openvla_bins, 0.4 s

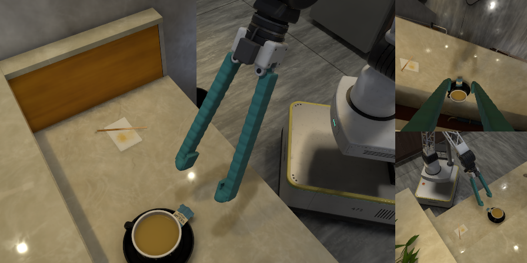R 17 92 731, -32 83 45, 72 52 -45, 88. Camera 1570, 0 -62 -78

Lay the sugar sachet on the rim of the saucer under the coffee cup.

137 113 125 112 113 144 121
